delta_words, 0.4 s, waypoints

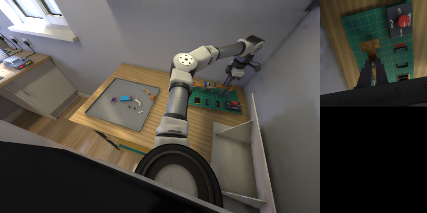R 409 450 502, -1 100 0, -23 0 -97, 11. Base. Head 18 54. Camera 571, 0 81 59, 100 0 0

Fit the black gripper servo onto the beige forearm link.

R right 2 up 1 near 1 tipaway 0 close 11 B500500500
